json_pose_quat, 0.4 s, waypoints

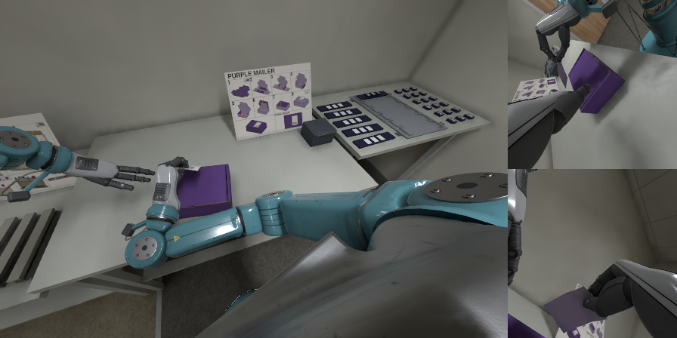R 518 -40 187, 69 -52 -49, 40 -30 87, 0, tips 15 43 123, 19 52 125, 4 51 125. L 634 152 125, 34 6 -94, 28 95 16, 28, tips 55 -104 74, 27 -140 101, 4 -153 102. Base. Head -33 50. Camera 141 -42 558, 54 -35 -77, -54 -84 0
{"right": {"position": [0.518, -0.040, 0.187], "rotation": [0.450, 0.774, 0.385, 0.224], "gripper": 0.000, "thumb": [0.015, 0.043, 0.123], "index": [0.019, 0.052, 0.125], "middle": [0.004, 0.051, 0.125]}, "left": {"position": [0.634, 0.152, 0.125], "rotation": [0.166, 0.153, 0.972, 0.059], "gripper": 0.028, "thumb": [0.055, -0.104, 0.074], "index": [0.027, -0.140, 0.101], "middle": [0.004, -0.153, 0.102]}, "base": [0.000, 0.000, 0.000], "head": [-0.576, 0.872]}

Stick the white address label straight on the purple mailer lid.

{"right": {"position": [0.515, -0.044, 0.167], "gripper": 0.001, "thumb": [0.012, 0.066, 0.111], "index": [0.020, 0.035, 0.116], "middle": [0.005, 0.041, 0.120]}, "left": {"position": [0.634, 0.152, 0.124], "rotation": [0.165, 0.153, 0.973, 0.059], "thumb": [0.056, -0.103, 0.075], "index": [0.027, -0.144, 0.097], "middle": [0.004, -0.154, 0.101]}, "base": [0.000, 0.000, -0.001]}
